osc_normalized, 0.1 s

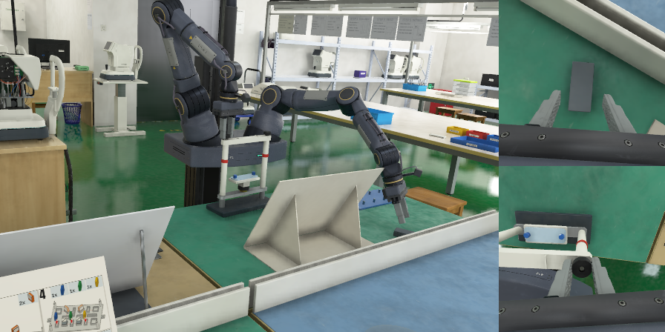R 280 -169 1047, 0 0 -100, 27 -96 0, 26. L 720 308 821, 36 19 -91, 47 -88 0, 59. Base. Camera 1701 -1028 1389, -80 54 -26, 54 84 7

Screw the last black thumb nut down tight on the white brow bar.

[0.002, -0.002, -0.002, 0.000, 0.001, -0.152, 1.00, 0.000, 0.000, 0.000, 0.000, 0.000, 0.000, -0.08, 0.000, 0.000, 0.000]
